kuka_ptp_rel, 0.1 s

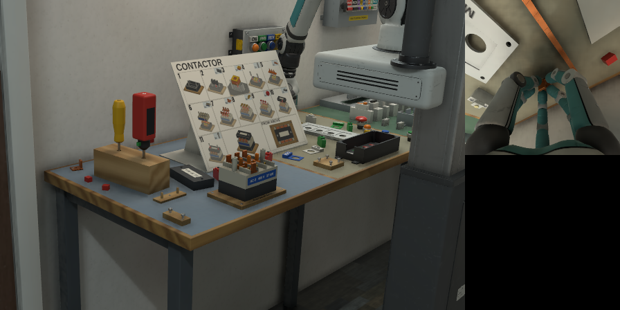R joints 26 61 84 5 27 -28, 623 -267 25, 13 -2 -99, 99 -5 13, 16, tips 0 -16 146, 21 -7 146, 9 13 146, -9 13 146, -21 -7 146. Torso joints 784. Base. Camera -649 1371 548, 64 -71 -30, -73 -68 4

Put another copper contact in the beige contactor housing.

GRIP(12.2)
SET_thumb({thumb_x 0.0, thumb_y 2.7, thumb_z -0.5})
SET_middle({middle_x -1.5, middle_y -2.4, middle_z -0.7})
SET_ring({ring_x 1.3, ring_y -1.7, ring_z -1.1})
